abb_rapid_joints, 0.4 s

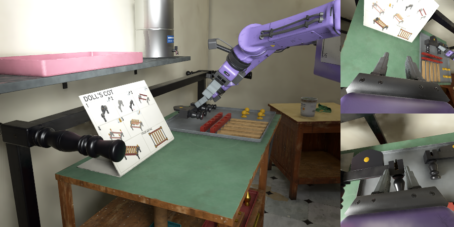R joints 84 72 60 96 4 35 89, 593 -453 867, 76 -15 -64, -24 -97 -5, 40. L joints 112 65 61 118 73 38 32, 554 165 1049, 53 -47 -70, -36 -88 32, 46. Torso joints 807. Base. Camera 588 1091 1204, 10 -96 -25, -99 -10 -1
T_ROB_R: MoveAbsJ [84.2,72.3,59.8,96.0,4.1,34.8,88.8], vmax, fine, tool0;
T_ROB_R: g_MoveTo 39.8;
T_ROB_L: MoveAbsJ [112.4,64.7,60.6,117.9,73.1,38.4,32.0], vmax, fine, tool0;
T_ROB_L: g_MoveTo 46.3;
Set_torso [806.8];
Set_base [0.0,0.0,0.0];

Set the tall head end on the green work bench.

T_ROB_R: MoveAbsJ [72.3,80.9,68.2,114.9,-44.0,31.7,125.5], vmax, fine, tool0;
T_ROB_R: g_MoveTo 29.7;
T_ROB_L: MoveAbsJ [97.5,42.4,76.3,90.1,121.2,55.8,-12.0], vmax, fine, tool0;
T_ROB_L: g_MoveTo 41.9;
